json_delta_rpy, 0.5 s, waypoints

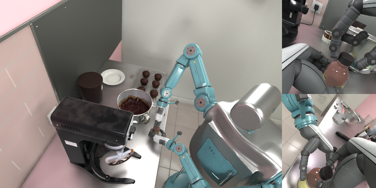R 234 -365 115, 0 1 -100, 76 65 1, 21, tips 15 21 124, 15 72 125, 6 43 74. L 240 -360 56, -33 -84 -43, -93 37 0, 40, tips 16 -19 124, 22 -74 125, 4 -75 125. Camera 715 150 1076, -37 -60 -71, -89 46 8

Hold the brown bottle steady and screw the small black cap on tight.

{"right": {"position": {"x": 2.5, "y": -2.6, "z": -1.1}, "rotation": {"roll": -0.7, "pitch": 0.0, "yaw": 47.4}, "thumb": {"thumb_x": -0.1, "thumb_y": 0.1, "thumb_z": 0.0}, "index": {"index_x": -0.2, "index_y": 0.0, "index_z": 0.0}, "middle": {"middle_x": 0.0, "middle_y": 0.1, "middle_z": -0.3}}, "left": {"position": {"x": 0.1, "y": -0.1, "z": -0.4}, "grip": 0.27, "thumb": {"thumb_x": 2.2, "thumb_y": -32.6, "thumb_z": -10.3}, "index": {"index_x": -1.4, "index_y": 22.5, "index_z": -6.2}, "middle": {"middle_x": 0.1, "middle_y": 12.2, "middle_z": -3.4}}}
